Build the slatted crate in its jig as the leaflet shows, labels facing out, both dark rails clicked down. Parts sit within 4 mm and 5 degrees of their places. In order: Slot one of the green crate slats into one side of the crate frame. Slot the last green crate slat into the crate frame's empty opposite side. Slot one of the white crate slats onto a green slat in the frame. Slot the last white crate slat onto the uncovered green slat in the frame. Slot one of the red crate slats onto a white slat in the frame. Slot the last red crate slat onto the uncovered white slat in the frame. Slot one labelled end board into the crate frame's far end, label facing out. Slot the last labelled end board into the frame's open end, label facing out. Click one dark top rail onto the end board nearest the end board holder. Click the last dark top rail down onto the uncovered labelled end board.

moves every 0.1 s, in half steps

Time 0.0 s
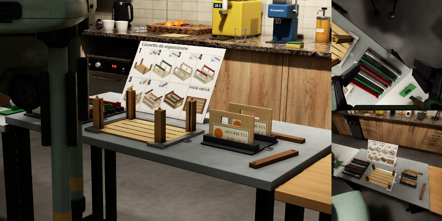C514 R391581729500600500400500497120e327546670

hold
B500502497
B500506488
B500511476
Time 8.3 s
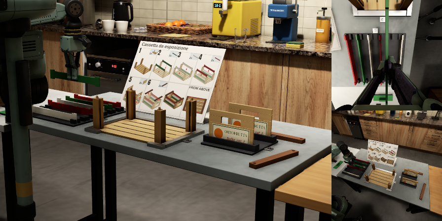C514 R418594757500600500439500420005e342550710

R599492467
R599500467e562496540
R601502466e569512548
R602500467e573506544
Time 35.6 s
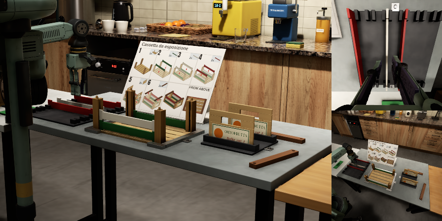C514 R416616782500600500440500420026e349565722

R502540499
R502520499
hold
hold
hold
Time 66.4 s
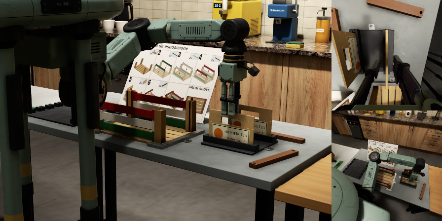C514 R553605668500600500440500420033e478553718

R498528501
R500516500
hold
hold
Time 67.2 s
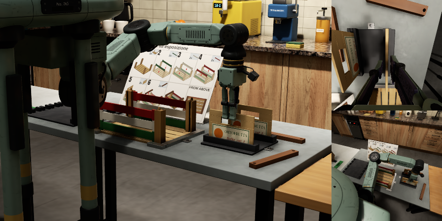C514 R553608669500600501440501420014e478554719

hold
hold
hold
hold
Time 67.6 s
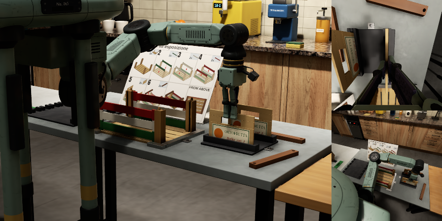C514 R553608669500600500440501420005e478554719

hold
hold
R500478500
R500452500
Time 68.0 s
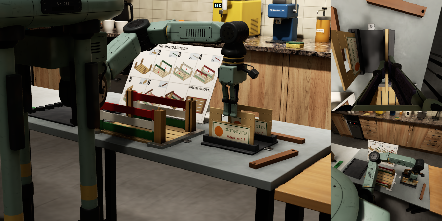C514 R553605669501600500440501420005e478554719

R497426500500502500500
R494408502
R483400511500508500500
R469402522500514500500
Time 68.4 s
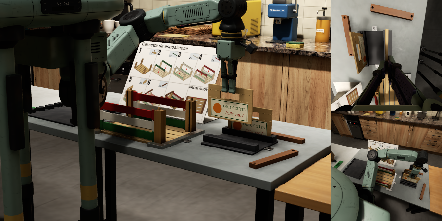C514 R550585670501600500436501423005e476546716

R449418536500522503500
R432440544500530503500
R425468550501536502500
R418484555501538502500
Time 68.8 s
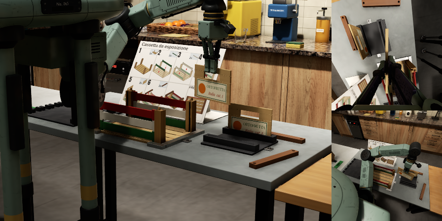C514 R536574680501600500420501440005e464544720

R417496556500538503500e420524531
R418502555500538503500e411516523
R417502553501538502500e403508513
R417502553501538502500e403506506
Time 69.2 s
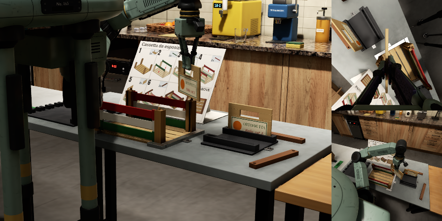C514 R520573690501600500408501462005e444548725

R417502556500538503500e394498495
R420502554498536501500e394492485
R418500555500538500500e394496480
R417500553501538502500e406506478
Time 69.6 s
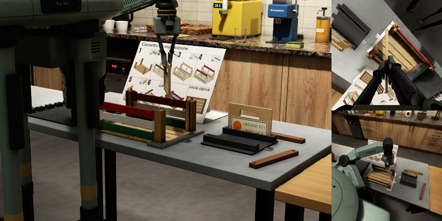C514 R500573704501600500400501493005e421548723

R417500556500538503500e408504471
R418500555500538503500e408492458
R419500552501538502500e411490453
R420500551501538502500e421498456
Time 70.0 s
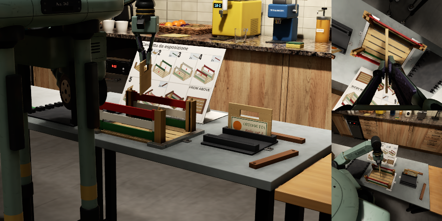C514 R481574716500600500402500522005e401548715

R420500554500538500500e426494449
R420500554500538500500e436498451
R422498552501536502500e445502457
R425500550501534502500e455502459
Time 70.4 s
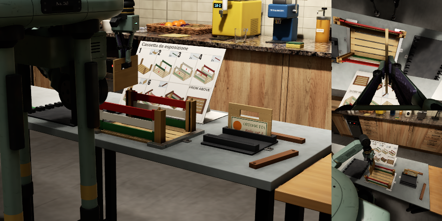C514 R464574727501600500412501547005e386549705

R435504544501530502500e463500463
R449508533501524502500e473510478
R472514520501514502500e485514494
R491520507500506500500
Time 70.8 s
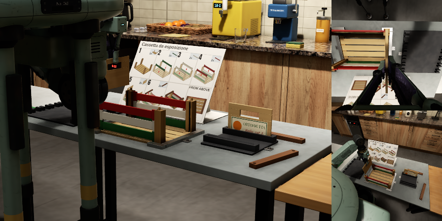C514 R455575733500600500420500560005e379551699

R498514501
R500504500
hold
hold
R500510500
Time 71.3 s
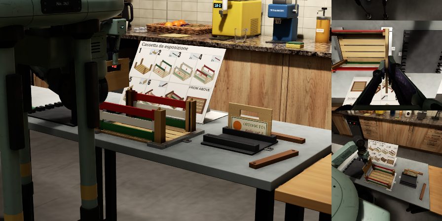C514 R454578734500600500420500560005e379552700

R502520499
R500522500
R500520500
R500522500e495504497
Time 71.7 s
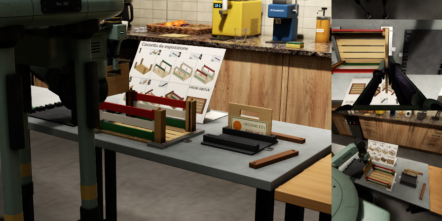C514 R454582733500600500420500560005e378555700

R500530500e492492486
R500546500e488492482
R499562498e487508487
R500572500
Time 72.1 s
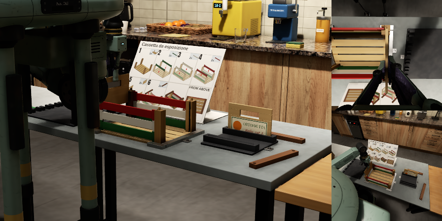C514 R454594733500600500420500560005e375554697

R500574500
R500562500
R500550500
R500532500
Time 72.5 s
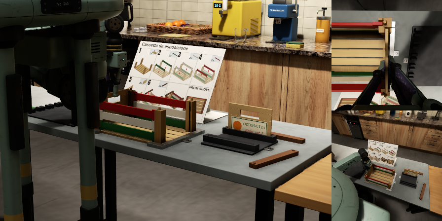C514 R454607734500600500420500560005e373562698

R500520500
hold
hold
hold
R500502500500500500510
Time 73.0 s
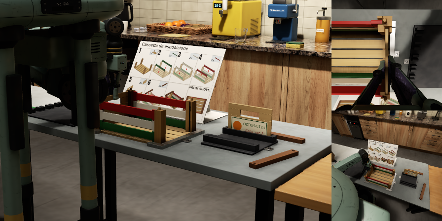C514 R454608734500600500420500560005e373563698

hold
hold
hold
hold
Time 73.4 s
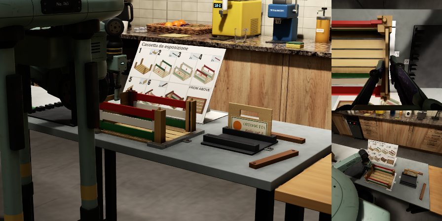C514 R454609734500600500420500560016e373563698

hold
hold
hold
R502478499500500500514
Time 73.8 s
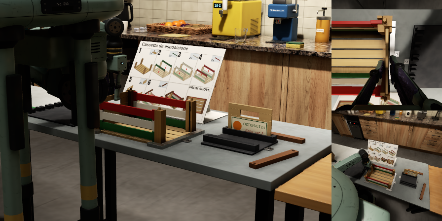C514 R454609734500600500420500560016e373563698

R503454498
R521440491501492502500e522454505
R544440485501482502516e536442513
R569462478500474500500e549444523
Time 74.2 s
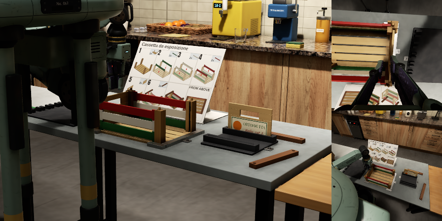C514 R459597732500600500416499555020e377554699

R584488471500468500500
R592498468500464500500e566472544
R593500466499464498500e569494555
R595500468499464498500e576506560
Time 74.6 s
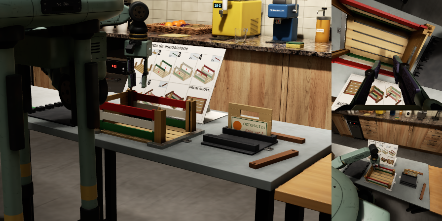C514 R479595725499600500405499531032e392547709

R592500468502464499500e580500552
R596500467502462499500e585504550
R595500468499462498500e591498540
R596502467499462498500e594506538
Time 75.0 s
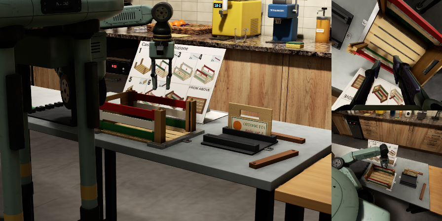C514 R500595718499600500400499504032e411547719

R593500466502464499500e595502529
R592500468502464499500e595510526
R595500468500462497500e598502517
R596500467500462497500e598506511
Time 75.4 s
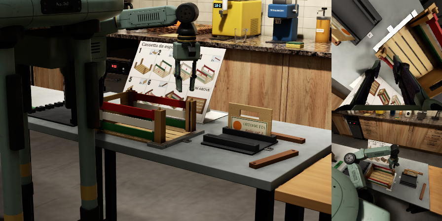C514 R521595710499600500403499476032e433548725

R595500465502464499500e602508506
R592500468500464500500
R593500469499464498500
R596498467500462497500e594502484
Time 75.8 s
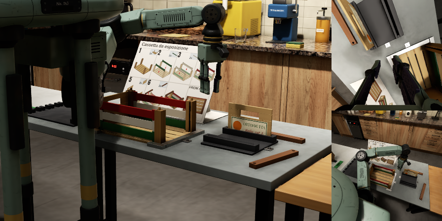C514 R542595703499600499413499450032e455548724

R593500466500464497500e594518484
R595502468500464497500e592510475
R590502469502464499500e585500465
R578508473502468499500
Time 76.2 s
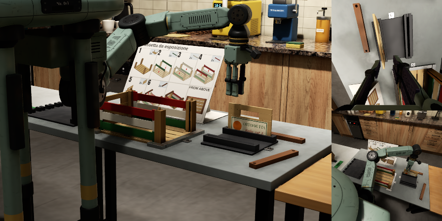C514 R560595696499600499428499431032e476549718

R563520480500476497500
R537526489500486497500
R513524497
R501514502
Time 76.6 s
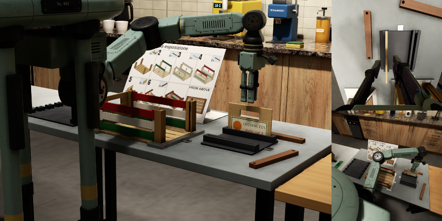C514 R571600692499600500439499420032e485551714

hold
hold
hold
R500518500
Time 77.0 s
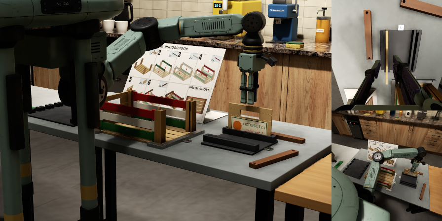C514 R571601693500600500439500421032e484552715

R500534500
R500536500500498500500
R500526500502498499500
R500514500
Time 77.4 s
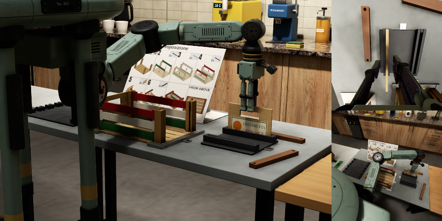C514 R571608693500600500440500420032e484555716

hold
hold
R500500500500500500468
hold
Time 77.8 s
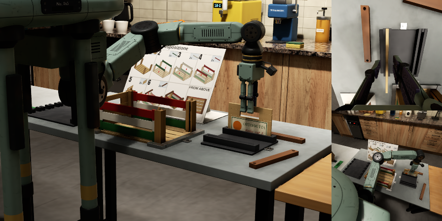C514 R571608693500600500440500420030e484555716

hold
hold
hold
hold
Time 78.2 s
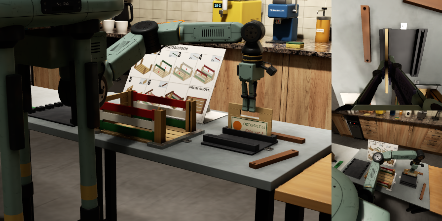C514 R571608693500600500440500420006e484555716

hold
hold
hold
hold
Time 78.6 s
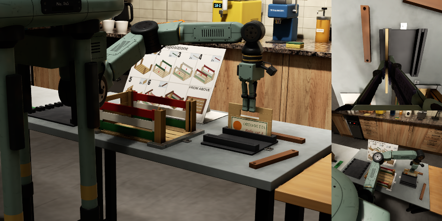C514 R571608693500600500440500420005e484555716

R500478500
R500452500
R498426501
R497408500500498500500
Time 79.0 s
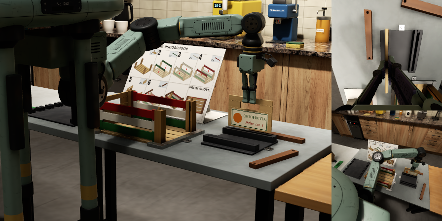C514 R571599693500600500440500420005e484551714

R489398499500492500500
R479398499500486500500
R466418499500476500500
R456440499500466500500e474482506
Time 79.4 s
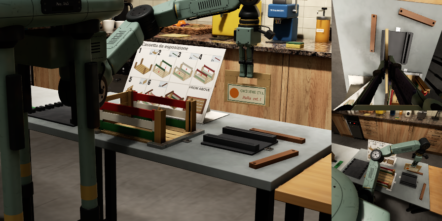C514 R567578692501600500449501414005e481541711

R452466500500464503500e468496515
R452488500500462503500e461494516
R450498499500462500500e457494516
R452500497500464500500e462510523
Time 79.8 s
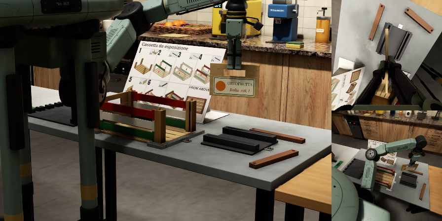C514 R556574692501600501476501403005e472540714

R453500499498464501500e463510521
R452500500498464501500
R449500500498464501500
R450500499500462500500
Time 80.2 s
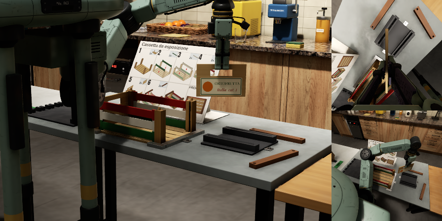C514 R545574692501600500503500400005e462540718

R450500499500462500500e460508514
R452500497498464501500e467516516
R452500500498464501500e458502508
R452500500498464501500
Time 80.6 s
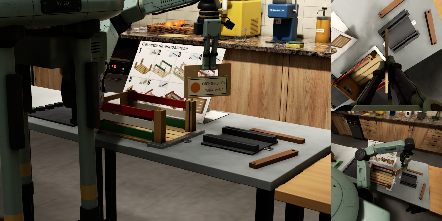C514 R535574692501600500528500404005e453540720

R450500499500462500500
R450500499501464502500e458502505
R450498499500464503500e466516512
R452500500498464501500e460508504
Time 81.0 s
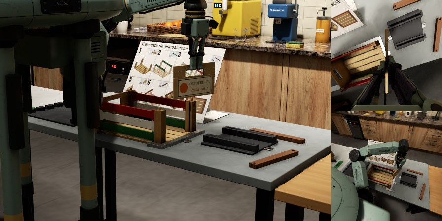C514 R523573691500600501557500418005e443541722

R453500499500464500500e451494496
R455500498500464500500
R460504498498470501500
R469508499498478501500
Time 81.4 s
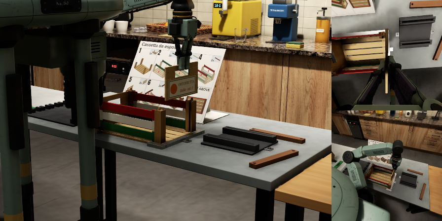C514 R513574691500600500576500435005e432539720

R484514500500488500500
R494520499500494500500
R497514500
hold
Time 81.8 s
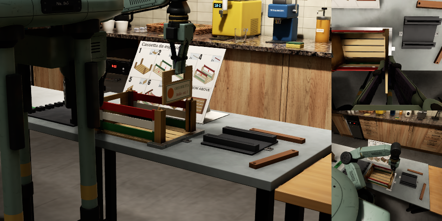C514 R511577691500600500580500440005e429540720

hold
hold
R500510500
R500520500
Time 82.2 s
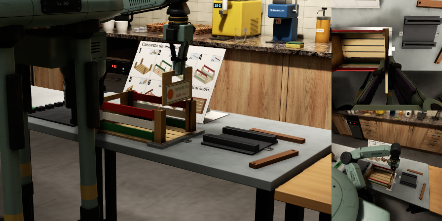C514 R511579691500600500580500440005e428540720

R500522500
R500520500
R500524500
R500530500
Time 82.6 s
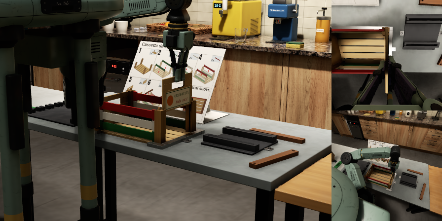C514 R511584691500600500580500440005e428542721

R500546500
R500562500
R500572500
R500574500
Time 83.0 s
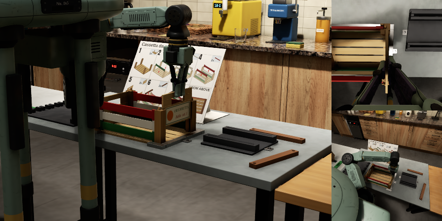C514 R511598691500600500580500440005e427546723

R497564500
R499548498e500524510
R500534500
R500520500
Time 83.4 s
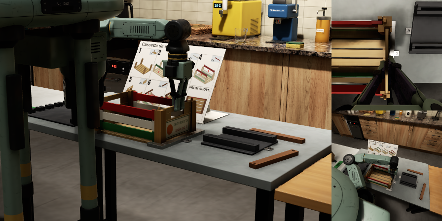C514 R511607691500600500580500440005e427552726

R500508500
R500502500
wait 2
R500502500500500500510
hold
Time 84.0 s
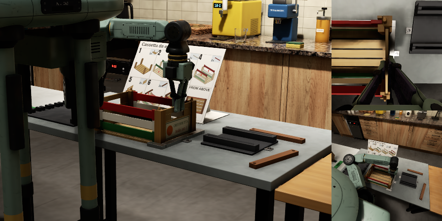C514 R511608691500600500580500440005e427552726

hold
hold
hold
hold
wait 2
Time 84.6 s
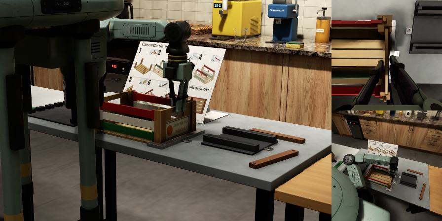C514 R511609691500600500580500440016e427552726

R500478500500500500514
R503454498
R520440487501502502500e531476493
R542440469501504502533e568494505
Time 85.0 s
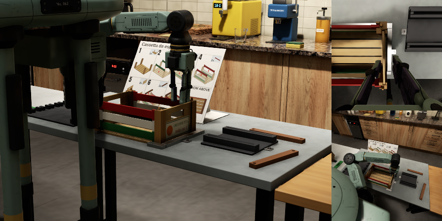C514 R514598689500600501579500439031e430549725

R564464452500506500500e595500506
R578490440500506500500
R587498436500508500500e618498491
R587500436500508500500e621516488
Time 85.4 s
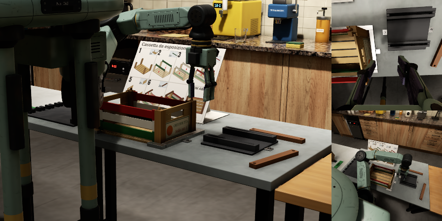C514 R531595676499600500576501435056e453548724

R586502434500508500500e615510477
R586500434499506498500
R584500435499506498500
R587502436500508497500
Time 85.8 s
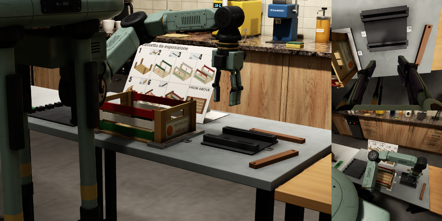C514 R550595661499600500572501431056e477548717

R585502437500508497500
R587500436500508497500
R585500437500508497500
R584506438499508498500
